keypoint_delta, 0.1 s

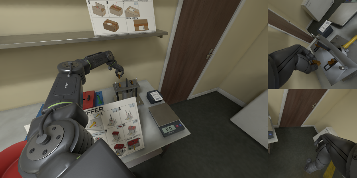R 492 263 76, -1 100 -1, 65 1 76, 29, tips 13 10 91, 13 68 91, 6 36 62, -8 34 55, -18 33 50. L -126 428 675, -18 98 12, -92 -12 -37, 8, tips 13 -28 104, 20 -48 106, 6 -48 106, -9 -36 47, -18 -35 43. Base. Head 41 40. Camera 699, 0 65 76, 100 0 0

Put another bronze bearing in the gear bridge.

R499500500498499496504499503t499500500i500500500m500500500r500500499l500500500 L492541501507502502493500497t501486496i499507498m499508496r500500500l501501501 B500500500 E500500
